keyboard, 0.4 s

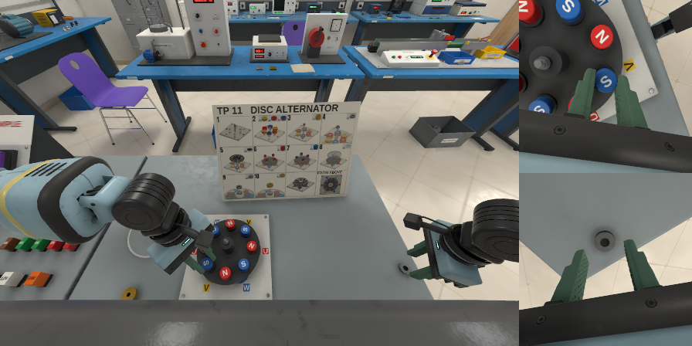R 379 470 108, 0 100 0, 38 0 92, 42. L -126 444 106, 27 94 -21, -61 0 -79, 23. Base. Head 0 50. Camera 518, 0 77 64, 100 0 0

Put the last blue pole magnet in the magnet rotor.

L> a1 f8 x9
